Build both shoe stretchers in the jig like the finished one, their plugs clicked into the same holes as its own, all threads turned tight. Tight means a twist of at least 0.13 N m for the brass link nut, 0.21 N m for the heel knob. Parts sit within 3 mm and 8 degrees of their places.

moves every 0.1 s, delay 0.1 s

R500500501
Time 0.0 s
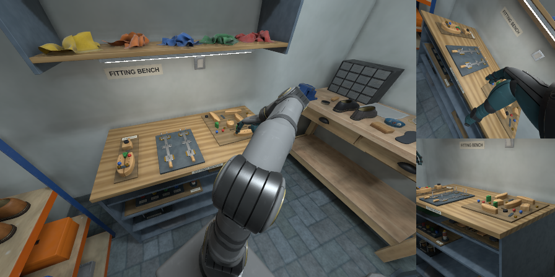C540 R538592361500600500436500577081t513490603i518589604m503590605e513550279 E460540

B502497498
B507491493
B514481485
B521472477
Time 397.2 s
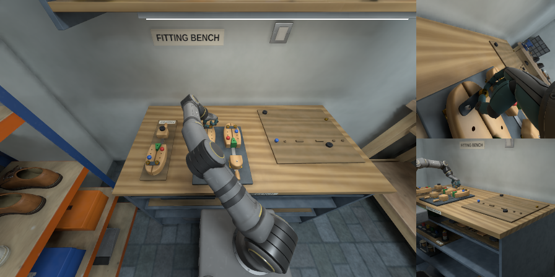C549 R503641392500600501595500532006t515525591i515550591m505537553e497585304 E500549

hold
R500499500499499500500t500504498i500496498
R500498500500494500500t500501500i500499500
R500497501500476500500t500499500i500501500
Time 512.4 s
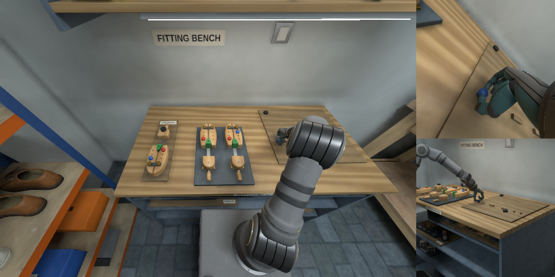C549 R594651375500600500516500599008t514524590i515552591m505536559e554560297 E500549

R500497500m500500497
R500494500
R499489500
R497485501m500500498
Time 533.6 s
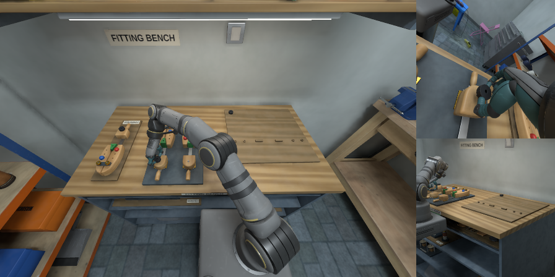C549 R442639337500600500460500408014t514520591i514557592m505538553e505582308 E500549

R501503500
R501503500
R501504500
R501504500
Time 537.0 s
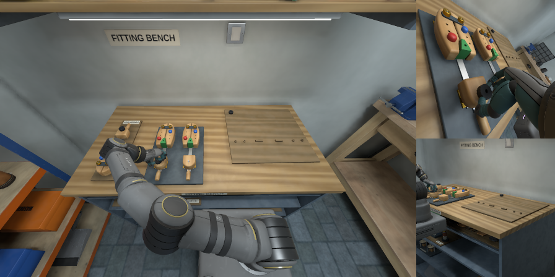C549 R443642336500600500586500551014t513521590i514557592m505538553e479586266 E500549

hold
R501499501t501502499i501494498
R501499502500499500500t500501499i500497499
R501499502500497500500t500499500i500501500
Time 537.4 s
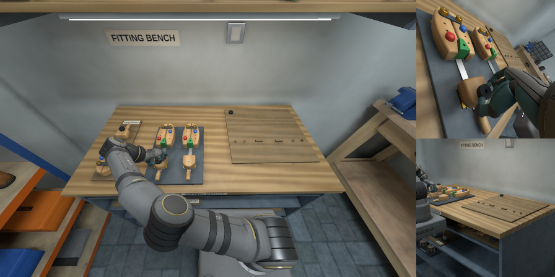C549 R443642337500600500586500550014t513521590i514557592m505538553e478587267 E500549

R501499502500493500500t500499500
R501499502500477500500t500498500i500502500e505487478
R501499502500459500500t500498500i500502500
R501499501500446500500t500495500i500505500
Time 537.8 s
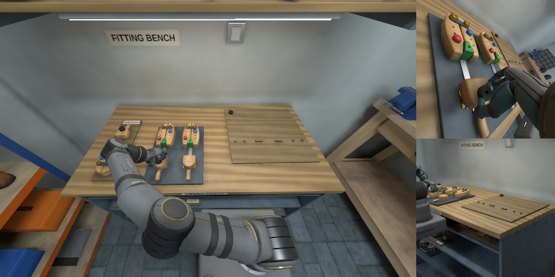C549 R443642337500600500576500565017t513519591i514559593m505538553e479585264 E500549

R501499500500441500500t499495499i499505499m500499504
R501500500500441500500t500496500i500503499m500500505
R501500501500441500500t501500500m500500505
R500501501499441500500t501501500m500500505
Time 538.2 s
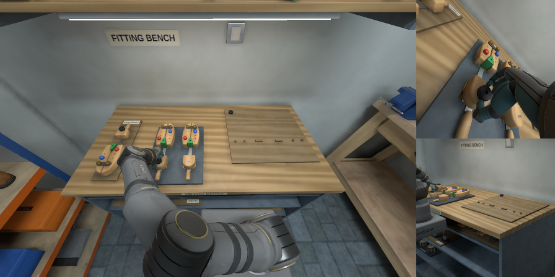C549 R443642337501600500514500599024t513514590i514564592m505537557e488570255 E500549

R500501501499442501500m500499504
R499499501500446501500t500501500m500499504
R500498501500452501500e540481546
R500497501500455501500i499500500e534490543
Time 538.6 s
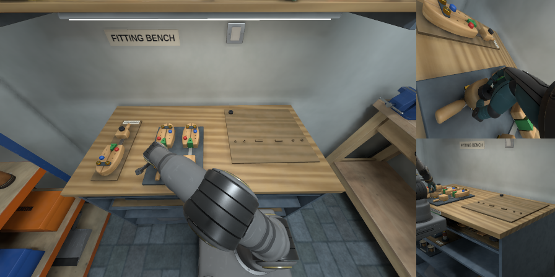C549 R443643337501600499445501584022t514515590i514564591m505536562e503557266 E500549

R500498502500456501500
R500498502499456501500
R499498501499453501500
R499498500498448501500
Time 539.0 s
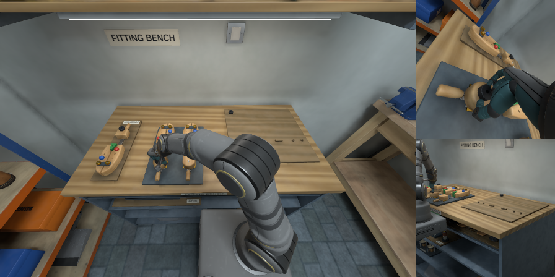C549 R442642337502600501409502542022t514515590i513564591m505536563e515554281 E500549

R499498500498443502500e502520540
R499499501498441502500
R499499500498441501500
R501500500499441500500
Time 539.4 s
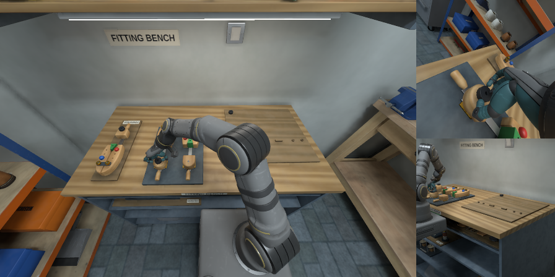C549 R442642337501600501404501473022t514515590i513564591m505536563e517560295 E500549

R501500500499441500500
R501500500499441500500
R502500500499455500500
R502500499499475500500
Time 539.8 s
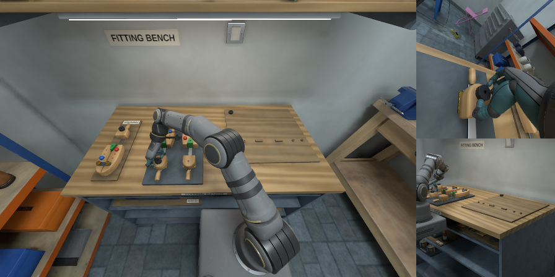C549 R441642337500600500448500415022t514515590i513564591m505536563e509576307 E500549

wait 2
R501499500
hold
Rt501505500i501495500
R501499501
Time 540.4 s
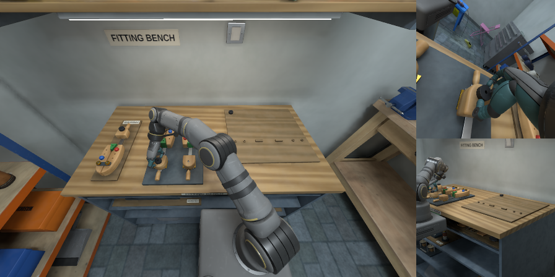C549 R442642337500600500460500409022t514516590i513563591m505536563e505582309 E500549

R501499501500501500500t500504500i500495500
Rt499498500i500495500
R501499500500503500500i500495500
R501499500501504500500t500498500i500499500
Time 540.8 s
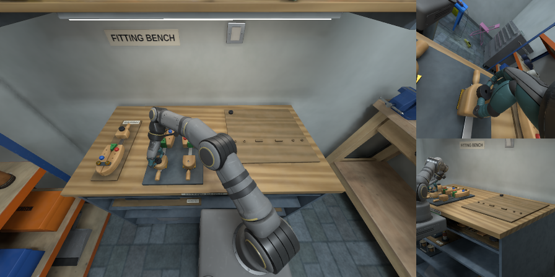C549 R442642337500600499459500409016t514518591i514557592m505536563e505582309 E500549

R501499501501517500500t500503499i500498498m500500499
R500499501500535500500t501507498i501495497m500500497
R501499501500551500500t501508498i502493497
R501499501500557500500i501493497m500500497
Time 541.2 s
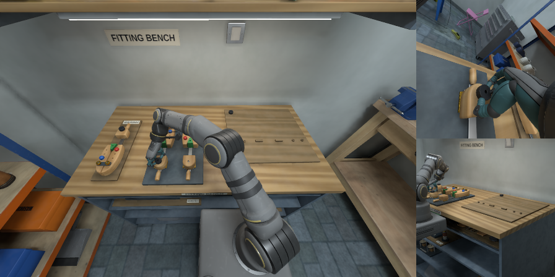C549 R442642337501600500435500424014t514519590i514556591m505536561e509577307 E500549

R502499501500559500500t501508498i501491497m500500497e519458466
R502499501500559500500
R502499500500559500500m500500497
R502500500501559500500
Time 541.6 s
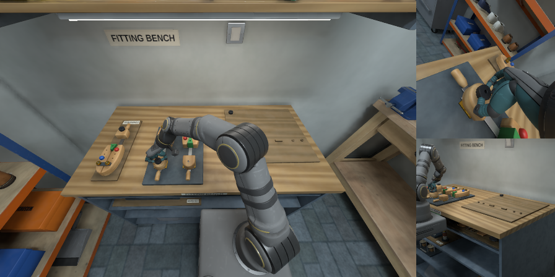C549 R442642338501600500401501488014t514520591i514556591m505537557e517562296 E500549

R502500500501555500500
R502500500501549500500m500500498
R501500499500544500500
R501501499500543500500
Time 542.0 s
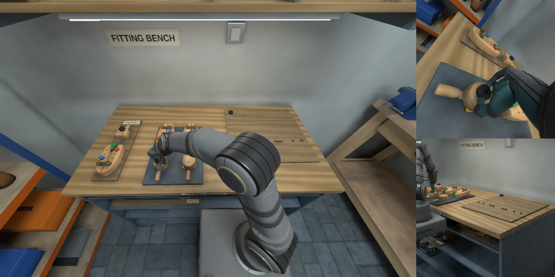C549 R442642338501600500415501553013t515520591i514556591m506537555e515554282 E500549

R501501499500543500500m500501498e468507457
R501501499500544500500
R501501500501549499500
R500500500501555499500
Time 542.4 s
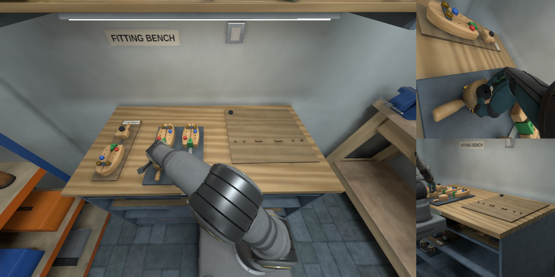C549 R443642338500600498455501589014t515520591i514556591m506537553e505556268 E500549

R500499500502558499500
R499499500502559499500
R500499500501559499500
R500499499501559499500
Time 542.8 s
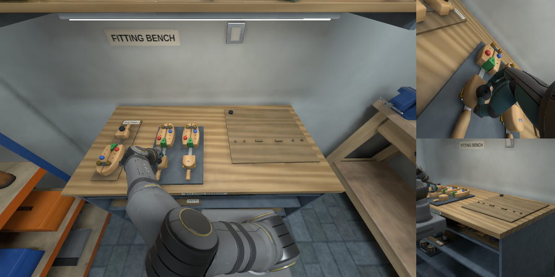C549 R443642338500600500525500597014t514520591i514556592m506538553e489569255 E500549

R500500500500559499500
R500500499500554499500
R500500500500536499500
R500500500500517499500
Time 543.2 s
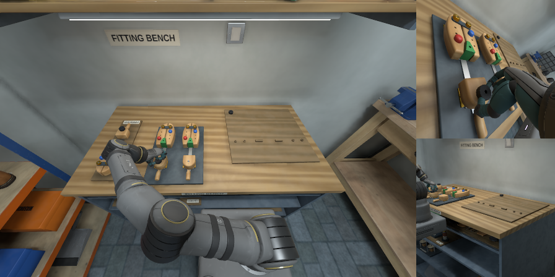C549 R443642337500600500582500557014t513520591i514556592m506538553e479584263 E500549

hold
hold
Rt501507497
R500500501500499500500t500503499i501495499
R500500501500498500500t500499500i500500501
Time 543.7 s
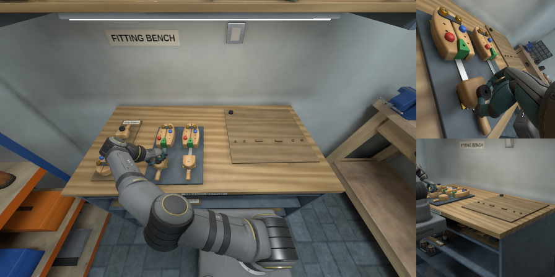C549 R443642337500600500587500550014t514520591i514556592m506538553e478587267 E500549

R500500501500497500500i500501500
R501500500499493500500t500498500i500502500
R501500501499477500500t500498500i500502499
R501499501500458500500t500496500i500503500
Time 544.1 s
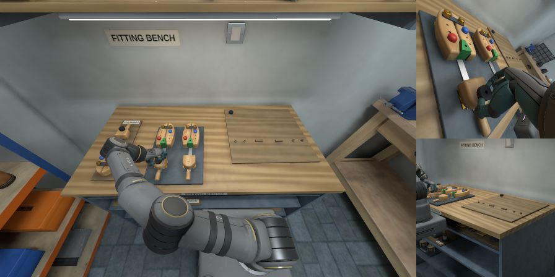C549 R443642337500600500583500555017t513519591i514558592m506538553e478587266 E500549

R501499501500445500500t500495499i499505499m500499504e521464464
R501499500500441500500t500497499m500500505
R501500501500441500500t500500499m500500506
R500500501500441500500t500501500m500500505
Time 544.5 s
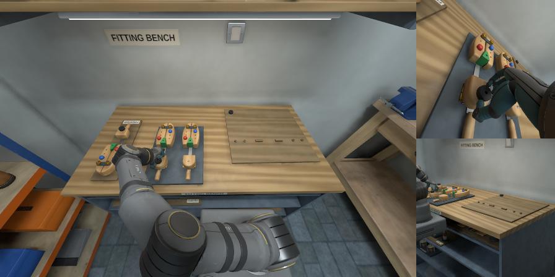C549 R443642337500600499531501595023t513514590i513563591m506537557e485574256 E500549

R500500501500441500500m500500504
R500500501500442500500m500500503
R500499501500447501500
R499498501500452501500e540480547
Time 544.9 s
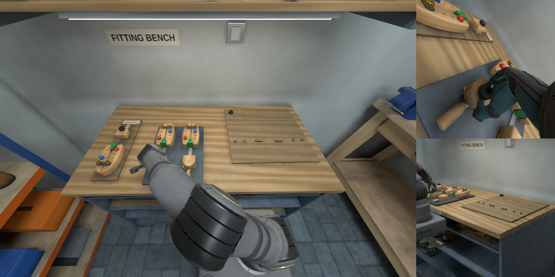C549 R443643337502600499459502591022t513515590i513563591m506537561e499559261 E500549

R499498501500455501500e534489544
R500498502500456501500
R500498502499456501500
R499497502499453501500
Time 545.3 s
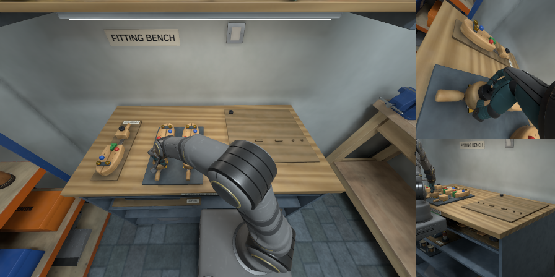C549 R443643337502600501416501555022t513515590i513563591m506537562e512554277 E500549

R498497501498448501500e510514540
R499498501498443502500
R499499500498441502500
R500499500498441501500
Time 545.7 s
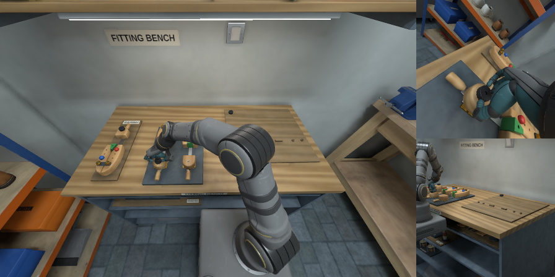C549 R442642337501600501400501491022t513515590i513563591m506537562e517558292 E500549

R501499500499441500500
R501500500499441500500
R502500500499442500500
R502500500499455500500
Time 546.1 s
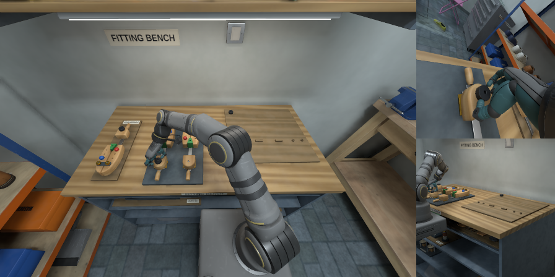C549 R441642337500600501433501425022t513515590i513563591m506537562e512571305 E500549

R502500499499475500500
hold
hold
R501499500500500500500
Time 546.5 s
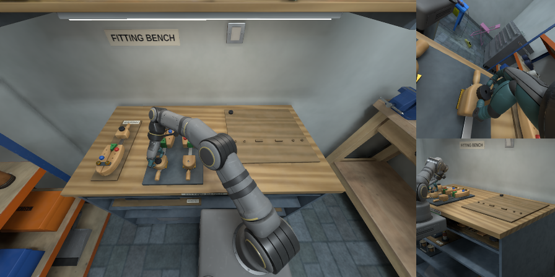C549 R442642337500600500460500409022t513515590i513563591m505537562e506583309 E500549

hold
Rt501504500i501495500
R500499500500501500500
Rt501504500i501495500
R500499500500502500500t500502500i500495500
R501499500500502500500t499498500i500495500
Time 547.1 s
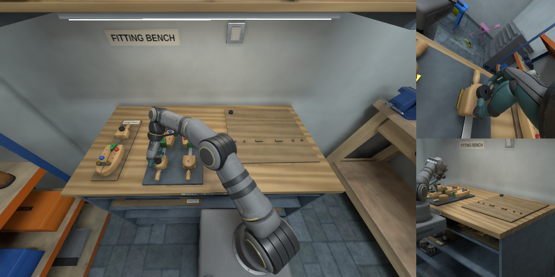C549 R442642337500600500459500409017t514518590i514559591m506537562e505583309 E500549

R501499500500504500500t500500499i500499500
R501499501500517500500t500504499i500497498m500500499
R501499502500535500500t501508498i501495497m500500497e520466487
R501499501500550500500t501505499i501496498
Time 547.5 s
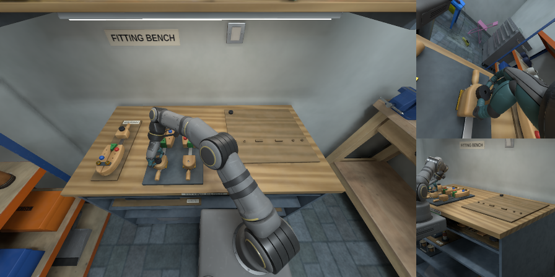C549 R442642337501600500452500412016t514518590i514557591m506537562e507580309 E500549

R502499500500557500500t501505498i501495498m500500497
R502499500501559500500t501506498m500500497
R502499500501560500500i501494498
R501499500501560500500m500500497
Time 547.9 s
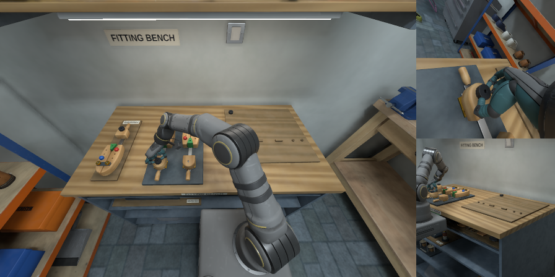C549 R442642337501600500408501460014t513520590i515557591m506537558e515565300 E500549

R501500499500559500500
R501500499500555500500m500500498
R501500499500549500500m500500498
R500500499501545500500
